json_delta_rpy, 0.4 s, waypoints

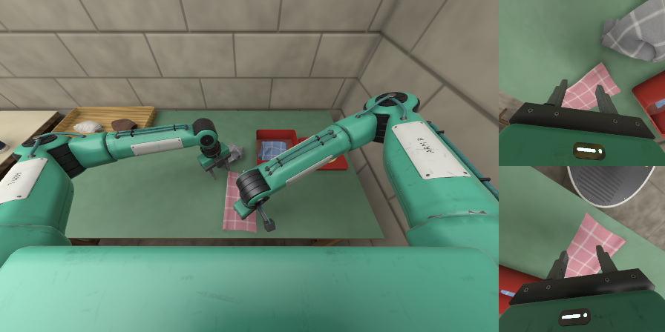R 345 -5 86, 10 2 -100, -63 78 -4, 56. L 505 119 87, -7 -11 -99, 63 -77 4, 56. Base. Head 0 54. Camera 128 1 661, 58 0 -81, 0 -100 0

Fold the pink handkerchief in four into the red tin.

{"right": {"position": {"x": 17.3, "y": -21.4, "z": 0.0}, "rotation": {"roll": 3.0, "pitch": 0.0, "yaw": 14.7}, "grip": 0.56}, "left": {"position": {"x": -18.2, "y": -0.8, "z": 0.2}, "rotation": {"roll": 2.1, "pitch": 1.9, "yaw": 14.6}, "grip": 0.56}, "base": {"forward": 0.0, "left": 0.1, "turn_left": 0.0}}
